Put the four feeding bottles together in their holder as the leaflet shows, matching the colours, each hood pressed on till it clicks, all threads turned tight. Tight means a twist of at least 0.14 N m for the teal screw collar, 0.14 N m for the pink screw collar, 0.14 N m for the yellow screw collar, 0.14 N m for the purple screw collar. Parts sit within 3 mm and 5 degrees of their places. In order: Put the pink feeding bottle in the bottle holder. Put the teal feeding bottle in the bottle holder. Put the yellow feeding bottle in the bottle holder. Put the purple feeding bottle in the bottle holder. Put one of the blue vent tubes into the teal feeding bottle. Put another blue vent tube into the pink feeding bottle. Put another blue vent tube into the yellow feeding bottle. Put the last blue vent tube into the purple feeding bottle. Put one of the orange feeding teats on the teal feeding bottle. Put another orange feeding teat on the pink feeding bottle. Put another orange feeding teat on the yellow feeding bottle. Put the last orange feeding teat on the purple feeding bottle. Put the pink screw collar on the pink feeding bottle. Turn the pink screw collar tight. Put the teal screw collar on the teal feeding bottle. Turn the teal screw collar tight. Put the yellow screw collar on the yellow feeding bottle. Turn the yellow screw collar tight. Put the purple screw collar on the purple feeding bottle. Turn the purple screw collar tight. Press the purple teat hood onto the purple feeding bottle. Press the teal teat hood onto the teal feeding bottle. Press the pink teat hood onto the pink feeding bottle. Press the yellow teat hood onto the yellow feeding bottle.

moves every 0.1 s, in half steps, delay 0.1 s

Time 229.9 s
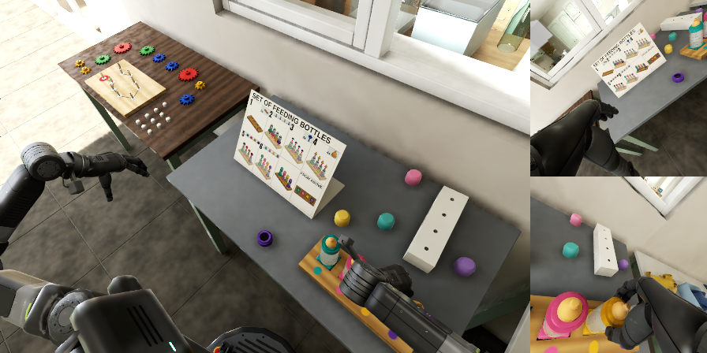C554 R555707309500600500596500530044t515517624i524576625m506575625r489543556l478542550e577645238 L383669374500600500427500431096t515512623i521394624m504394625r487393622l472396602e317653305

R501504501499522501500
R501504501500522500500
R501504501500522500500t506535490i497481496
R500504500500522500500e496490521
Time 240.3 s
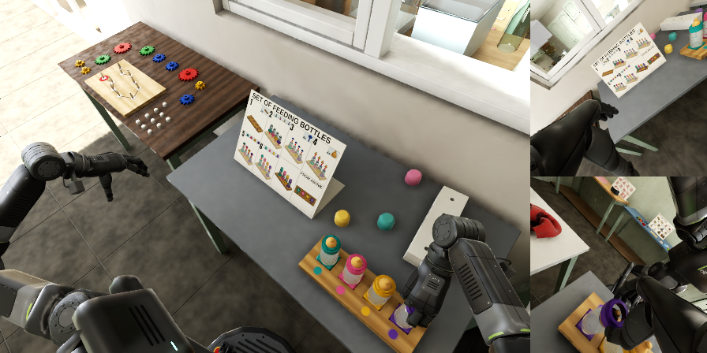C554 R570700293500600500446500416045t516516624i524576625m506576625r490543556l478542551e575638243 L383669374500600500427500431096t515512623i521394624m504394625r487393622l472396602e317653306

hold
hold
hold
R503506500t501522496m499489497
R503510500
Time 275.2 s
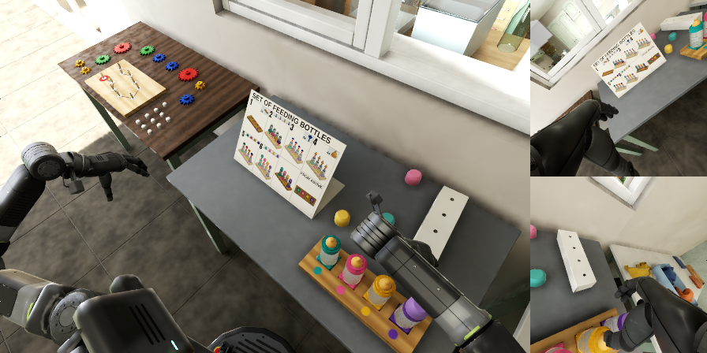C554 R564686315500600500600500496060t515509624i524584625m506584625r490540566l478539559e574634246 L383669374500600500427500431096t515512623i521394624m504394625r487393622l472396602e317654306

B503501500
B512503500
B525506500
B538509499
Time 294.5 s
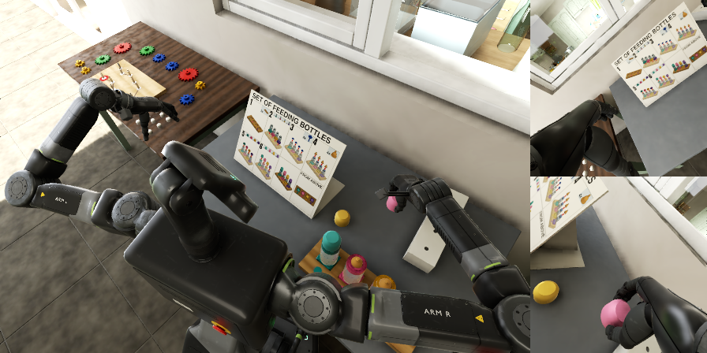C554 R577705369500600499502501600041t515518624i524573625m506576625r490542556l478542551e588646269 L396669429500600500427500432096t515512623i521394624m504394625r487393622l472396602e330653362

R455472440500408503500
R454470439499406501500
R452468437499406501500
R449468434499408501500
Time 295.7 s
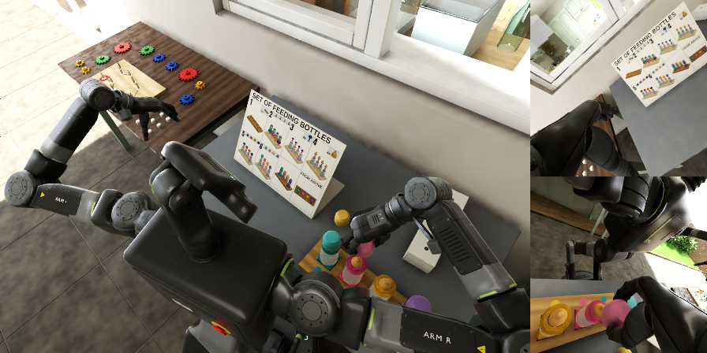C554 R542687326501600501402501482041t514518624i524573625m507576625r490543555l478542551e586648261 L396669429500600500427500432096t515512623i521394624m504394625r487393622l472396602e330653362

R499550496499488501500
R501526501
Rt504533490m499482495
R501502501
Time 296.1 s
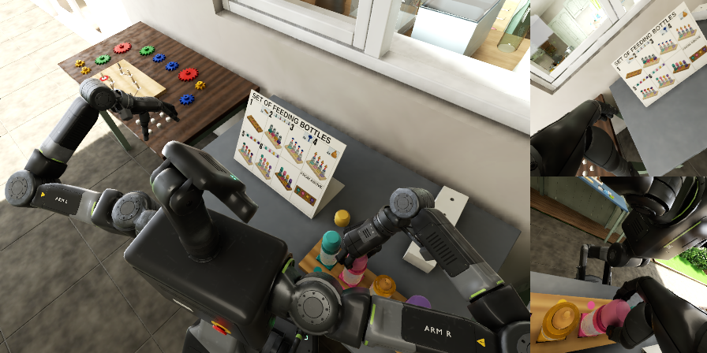C554 R540696323501600500405501470041t514518624i524573625m507576625r490543555l478542551e586648263 L397669429500600500427500432096t515512623i521394624m504394625r487393622l472396602e330653362

hold
hold
hold
R501504504
R503504506
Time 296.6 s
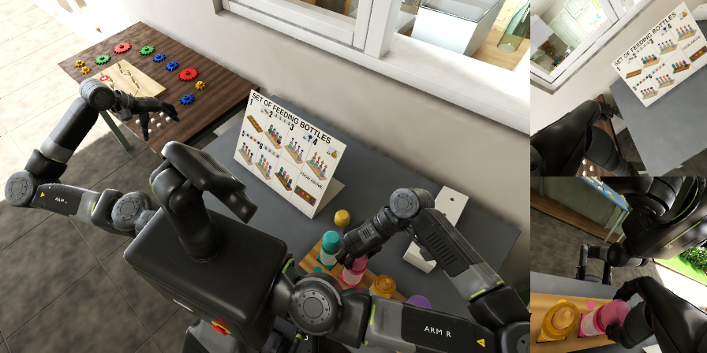C554 R540696323501600500405501470041t515518624i524573625m506576625r490543555l478542551e586648263 L396669429500600500427501432096t515512623i521394624m504394625r487393622l472396602e330653362

hold
hold
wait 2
R503506500
R506510497
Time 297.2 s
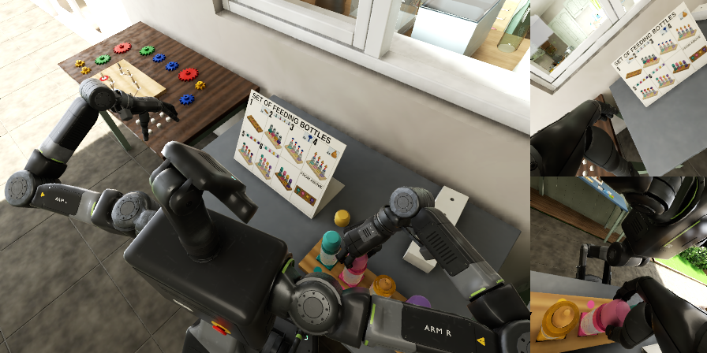C554 R540696324501600500405501470041t515518624i524573625m506576625r490543555l478542551e586648263 L396669429500600500427501432096t515512623i521394624m504394625r487393622l472396602e330653362

R506514497
R504514499
R501514501
R501514501
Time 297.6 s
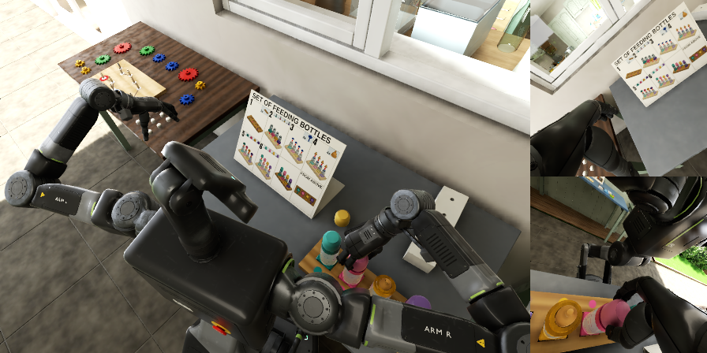C554 R541698323501600500405501470041t515518624i524573625m506576625r490543555l478542551e586649262 L396669429500600500427501432096t515512623i521394624m504394625r487393622l472396602e330653362

hold
hold
R501504501
hold
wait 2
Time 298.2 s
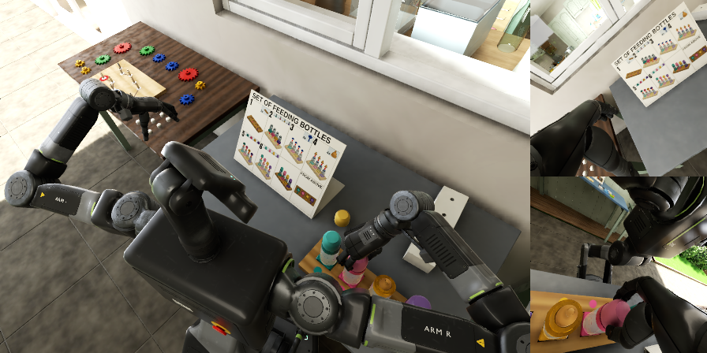C554 R540699323501600500405501470041t515518624i524573625m506576625r490543555l478542551e586649262 L396669429500600500427500432096t515512623i521394624m504394625r487393622l472396602e330653362

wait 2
R503508503
R503514503
R503518503
R501522501
R503526503
R504530501
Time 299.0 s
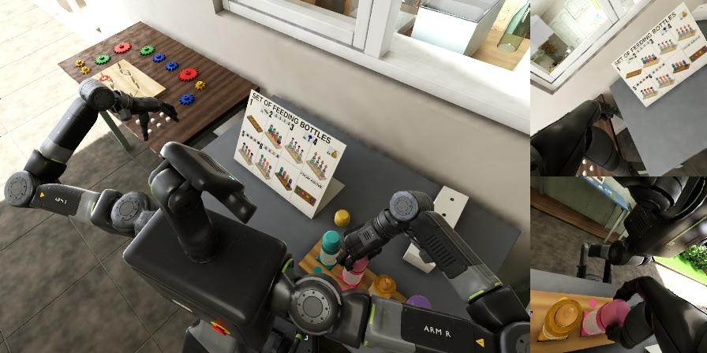C554 R540700323501600500405501470041t515518624i524573625m506575625r490543555l478542551e586649262 L396669429501600500427501432096t515512623i521394624m504394625r487393622l472396602e330653362

hold
R504528501
hold
hold
R504512501t501518497i499492499m500492498
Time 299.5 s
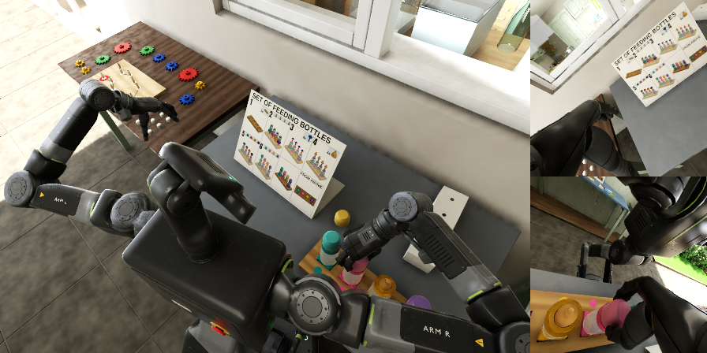C554 R540700323501600500405501470041t516517624i524572625m506574624r490543555l478542551e586649262 L396669429501600500427501432096t515512623i521394624m504394625r487393622l472396602e330653362

R504502501t499500500i500500501m500499500
R504500501t500499500i500501500m500501500
Rt500498500i500501500m500501500
Rt500499500i500502499m500502500
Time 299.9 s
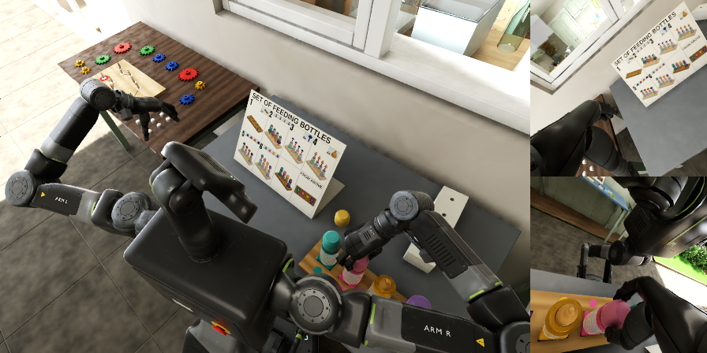C554 R541699323500600500405500470045t515515624i524574625m506576625r490543555l478542551e586649262 L397669430500600500427500432096t515512623i521394624m504394625r487393622l472396602e330654362

Rt500498500i500502500m500502500
Rt500493500i500509500m500509500r500498503l501498503
Rt500490500i499512500m500512500r500498506l500499503
Rt500493500m500509500r500499504l501497504
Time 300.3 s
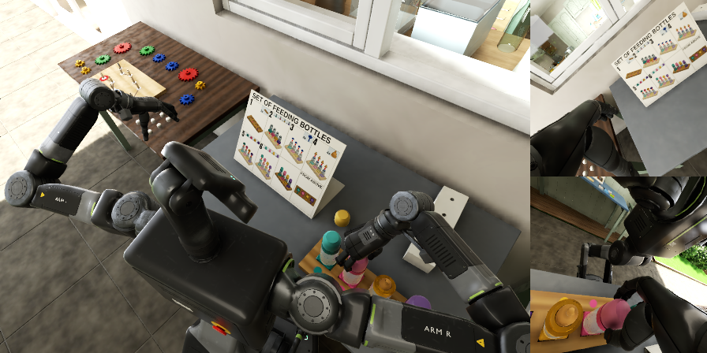C554 R541699323501600500405501470056t515510624i524580625m506582625r490541557l478541552e586649262 L396668429500600500427501432096t515512623i521394624m504394625r487393622l472396602e330654362

R501486501r500500506l501499505
R500464503i500502500r500500505l500500503
R502440524500498500500l500500503
R502426552500496500500r500500502
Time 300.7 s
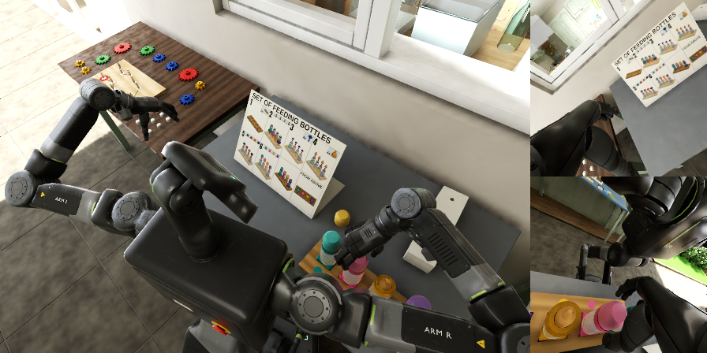C554 R540695323501600500405501470068t515505624i523588625m506589625r490541564l478540557e586649262 L396668429500600500427501432096t515512623i521394624m504394625r487393622l472396602e330653362

R501440590499494501500l501499502e513440599
R502466624499492501500r500500501e508436630
R501492643500490500500e497442647
R501504648500490500500e484454652
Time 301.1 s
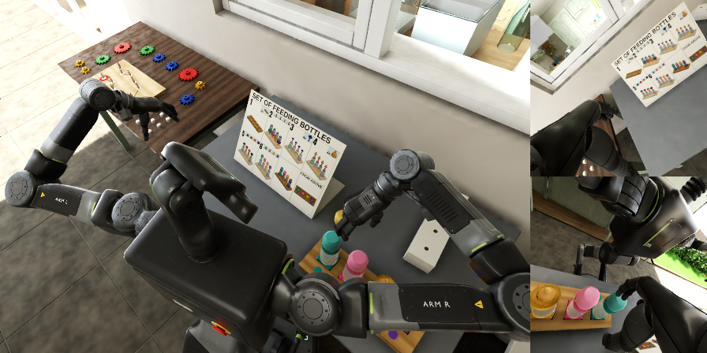C554 R541684342500600500406500465068t515505624i524588625m506589625r490540566l479539559e589639279 L396669429500600500427500432096t515512623i521394624m504394625r487393622l472396602e330654362

R501526640500490500500
R501556629501488501500
R502594599503488500500e473524608
R503624566503490500500e481542577 Le500502503
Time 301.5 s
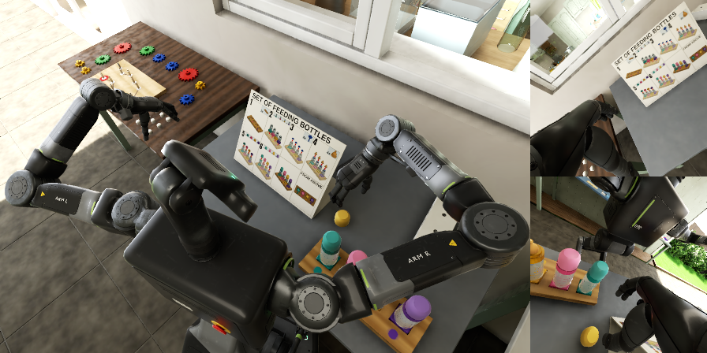C554 R541690369499600499409499458068t515505624i524588625m506589625r490540566l479539559e585635308 L396669430500600500427500432096t515512623i521394624m504394625r487393622l472396602e330653362

R503640534e489552548
R503640511503496500500e495560531
R503618497501496499500e497550517
R501588496e497536511
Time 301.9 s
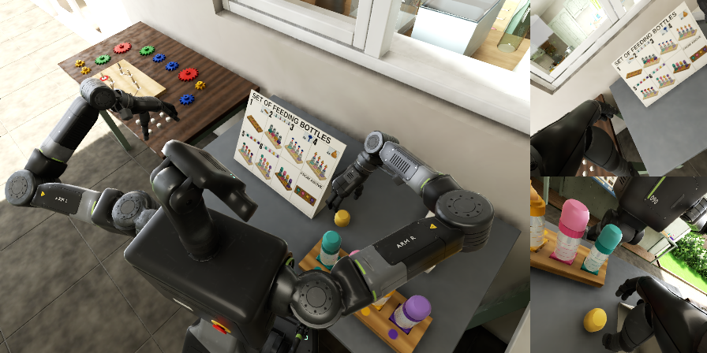C554 R541716376500600499411499454068t515505624i524588625m506589625r490540566l479539559e582645321 L396669430500600500427500432096t515512623i521394624m504394625r487393622l472396602e330653362

R501550499e499518504
R501522499e500504500
Re500496500
hold
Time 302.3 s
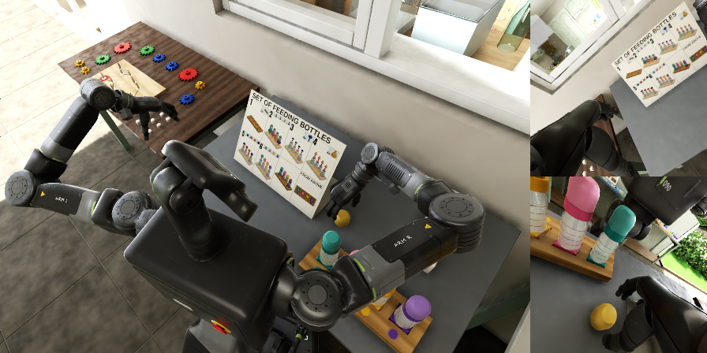C554 R541725376500600500411500454068t515505624i524588625m506589625r490540566l479539559e582650323 L396669430500600500427500432096t515512623i521394624m504394625r487393622l472396602e330653362

hold
hold
hold
R501502496
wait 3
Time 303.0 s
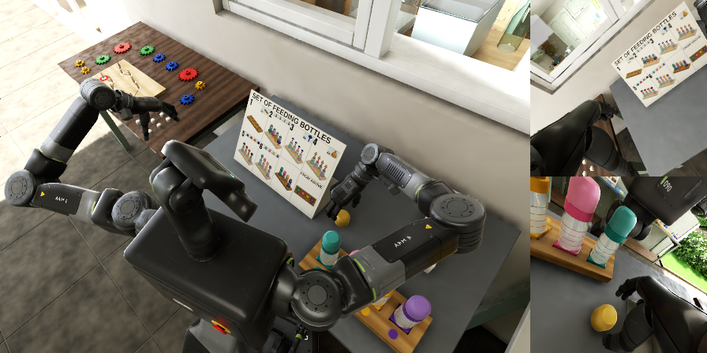C554 R541725375500600500411500454068t515505624i524588625m506589625r490540566l479539559e582650322 L396669430500600500427500432096t515512623i521394624m504394625r487393622l472396602e330653362

R501516499t500505500i500495500m500496500
R501530499t500506500i500494500m500495500
R501546499501498501500t500506500i500494500
R501548499t500505500i500494500m500495500
